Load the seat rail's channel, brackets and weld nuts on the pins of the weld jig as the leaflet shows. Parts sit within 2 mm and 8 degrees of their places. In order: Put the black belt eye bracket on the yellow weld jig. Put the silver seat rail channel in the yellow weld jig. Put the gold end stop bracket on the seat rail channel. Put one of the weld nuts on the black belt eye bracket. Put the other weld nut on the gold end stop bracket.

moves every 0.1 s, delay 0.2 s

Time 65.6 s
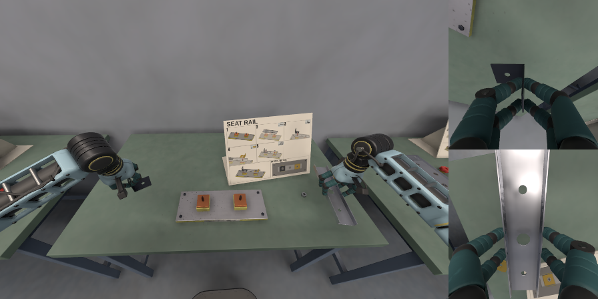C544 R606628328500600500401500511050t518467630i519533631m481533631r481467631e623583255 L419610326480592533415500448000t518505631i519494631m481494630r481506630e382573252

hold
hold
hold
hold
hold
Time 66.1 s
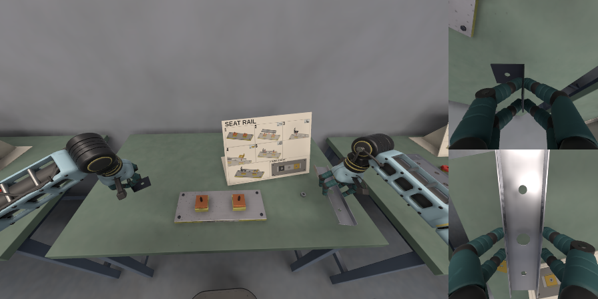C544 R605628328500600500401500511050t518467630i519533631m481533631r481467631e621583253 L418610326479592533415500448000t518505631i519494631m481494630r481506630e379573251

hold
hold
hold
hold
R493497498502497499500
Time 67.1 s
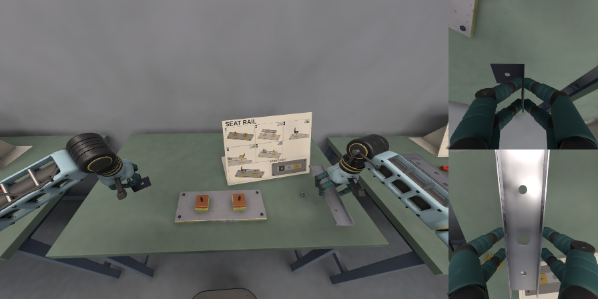C544 R600628328502600505400502502050t518467630i519533631m481533631r481467631e621583252 L418610326479592533415500448000t518505631i519494631m481494630r481506630e379573251

R452497496510479496500
R452497496510478497500
R451498495509478497500
R450498495508477498500
R449498496507477498500
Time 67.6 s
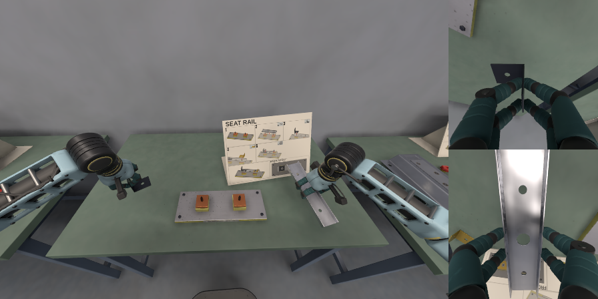C544 R580627327505598521404511473050t518467630i519533631m481533631r481467631e620585252 L418610326479592533415500448000t518505631i519494631m481494630r481506630e379573251

R449498496506477498500 Lt501473484i500542458
R448498497504477498500
R447498496503476499500
R447498497501476499500
R447498497500476499500
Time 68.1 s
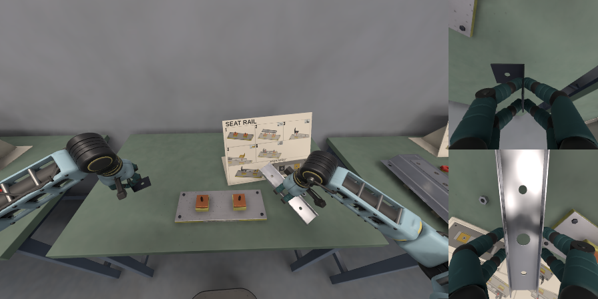C544 R558627326500595530420518443050t518467630i519533631m481533631r481467631e614592258 L418610326479592533415500448000t519506631i519494631m481494630r481506630e379573251

R448498497498476498500
R448498497497476497500
R449498497495477497500e466503534
R450498497494478496500e466497536
R451498497493478496500e467489538
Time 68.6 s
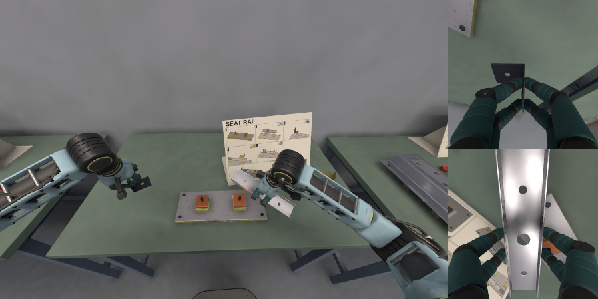C544 R535627325493596527446519418050t518467630i519533631m481533631r481467631e602599270 L418610326479592533415500448000t519506631i519494631m481494630r481506630e379573251

R452497497492478495500e467483539
R453497498491478495500e464480538
R454497498491479495500e461478535
R456497498491480495500e459478530
R459497498492481495500e459477526
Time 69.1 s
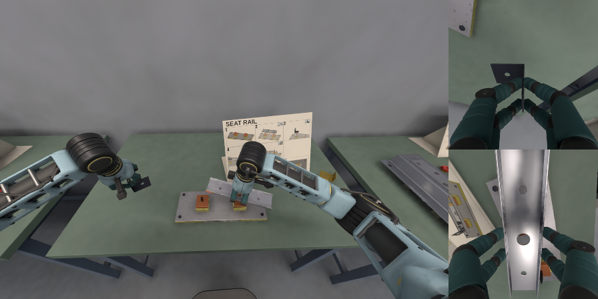C544 R514627324494599513478511403050t518467630i519533631m481533631r481467631e586594287 L418610326479592533415500448000t519506631i519494631m481494630r481506630e379573251

R467497498493485496500e465479520
R476497498495489497500e474484513
R488497499e485490507
R496498499e494495503
hold
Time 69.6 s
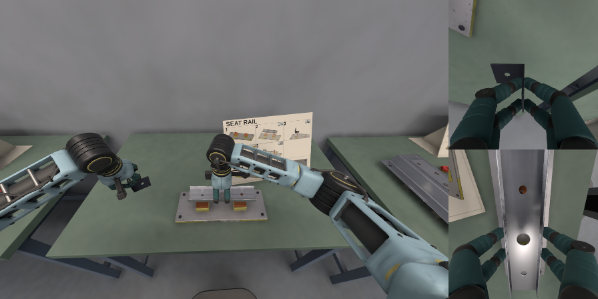C544 R498627323500600500502500400050t518467630i519533631m481533631r481467631e571585297 L418610325479592533415500448000t519506631i519494631m481494630r481506630e380573251

hold
hold
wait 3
R502499499
hold
hold
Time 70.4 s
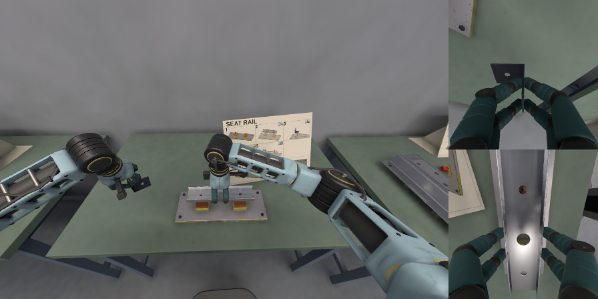C544 R498627324500600500503500400050t518467630i519533631m481533631r481467631e569584298 L418610325479592533415500448000t519506631i519494631m481494630r481506630e380573251

hold
R502500499499499500500
R502503500
R502507500
R501510500
R501512499 Lt499473483r500460463
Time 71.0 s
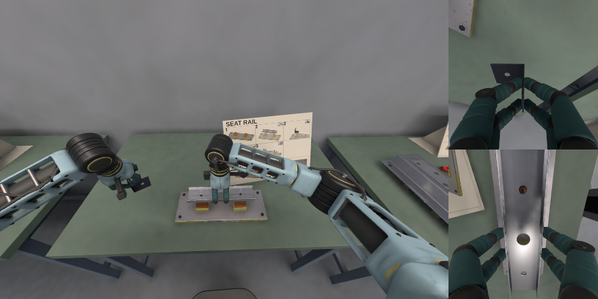C544 R498628324500600500504500400050t518467630i519533631m481533631r481467631e569585298 L418610325479592533415500448000t519506631i519494631m481494630r481506630e380573251

R501513499
R501513498
R501513498
R501511499
R502510499t500512498i500480496m500481496r500518496
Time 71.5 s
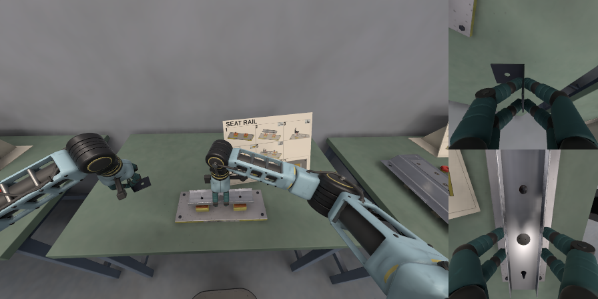C544 R498634324500600499504499400050t518467630i519533631m481533631r481467631e569587297 L418610326479592533415500448000t518506631i519494631m481494630r481506630e380573251

R501506499t500504499i500493499m500493499r500506499
Rt500499500i500501500m500501500r500499500
Rt500497500i500503500m500503500r500497500
R501498499t500495500i500505500m500505500r500495500 L502499499
R501491499t500491500i500509500m500509500r500491500 L506500499500501500500
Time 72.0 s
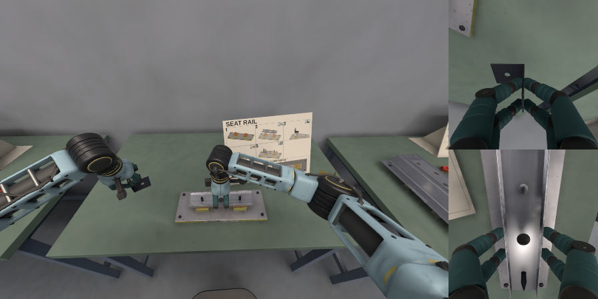C544 R498638324500600499504499400052t518466630i519535631m481535631r481466631e569588296 L418610326479592533415500448000t518506631i519494631m481494630r481506630e380573251

R503483500i500507500m500507500 L512501498500503500500
R511474501503498501500t500496500i500504500m500504500r500495500 L522502497500506500500
R522470504507495503500t500508500i500493500m500493500r500507500 L531504497500509499500
R539475507511492504500t500513500i500488500m500488500r500513500 L540505497499512499500
R552485511515490504500t500513500i500488500m500488500 L546506496499513498500
